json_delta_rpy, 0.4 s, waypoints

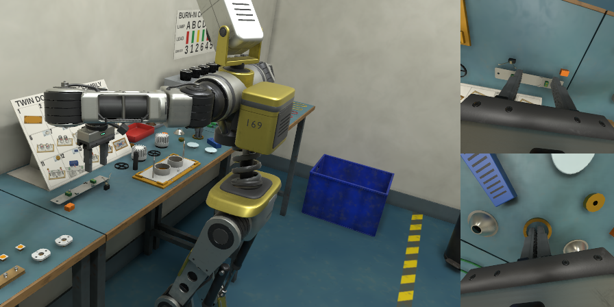R 388 -513 14, 0 0 -100, 64 77 0, 3. L 380 186 122, 1 0 -100, 2 100 0, 54. Base. Camera -421 1150 713, 33 -86 -38, -90 -41 13

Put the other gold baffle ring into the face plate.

{"right": {"position": {"x": 0.0, "y": 0.0, "z": -2.0}, "rotation": {"roll": -0.1, "pitch": -0.1, "yaw": -0.1}, "grip": 0.24}, "left": {"position": {"x": 1.1, "y": 0.2, "z": -1.1}}, "base": {"forward": -0.1, "left": 0.1, "turn_left": 0.0}}
